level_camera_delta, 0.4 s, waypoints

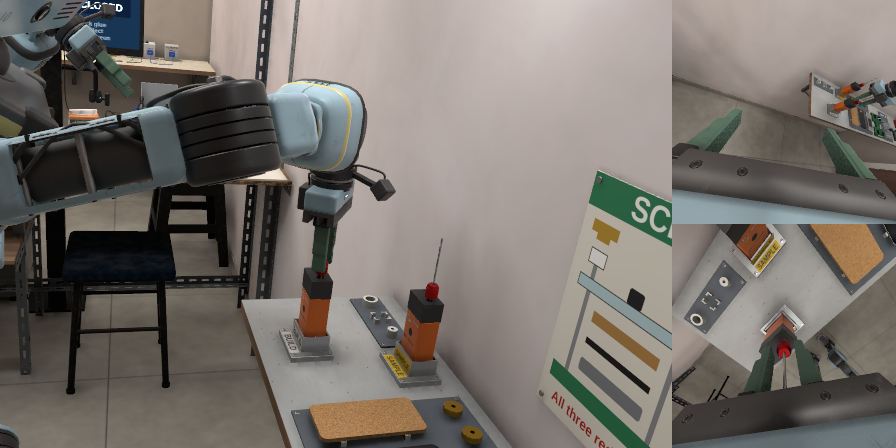R 28 394 916, 1 100 -2, -26 -1 -96, 28. L -397 237 1315, 76 65 -6, 23 -35 -91, 110. Base. Camera 552, 4 34 94, 99 -12 0

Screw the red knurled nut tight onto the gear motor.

R500500500499399501500 L500500500 B500500500
